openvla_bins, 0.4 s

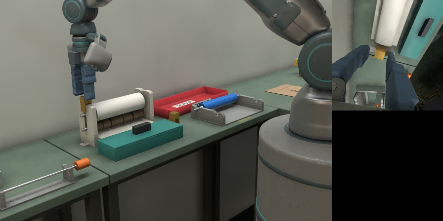R -229 -44 1164, 3 95 30, 68 20 -71, 45. Base. Camera 454, -3 -95 -30

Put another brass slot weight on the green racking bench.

126 137 134 128 128 128 128 128 128 128
